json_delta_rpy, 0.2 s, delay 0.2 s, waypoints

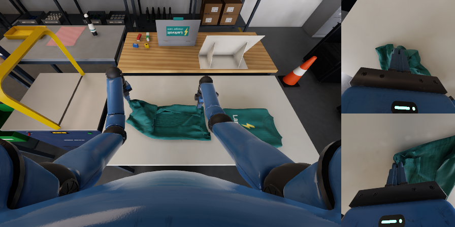R 624 -208 46, -11 0 -99, -99 -3 11, 3. L 617 287 152, 7 0 -100, 65 -76 5, 3. Base. Head 0 60. Camera 97 0 846, 50 0 -87, 0 -100 0

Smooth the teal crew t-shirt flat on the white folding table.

{"right": {"position": {"x": 0.8, "y": 0.8, "z": -0.2}, "rotation": {"roll": 0.0, "pitch": 0.0, "yaw": -0.1}, "grip": 0.01}, "left": {"position": {"x": -0.5, "y": -0.5, "z": -0.2}, "rotation": {"roll": 1.2, "pitch": -0.1, "yaw": -14.9}, "grip": 0.00}}
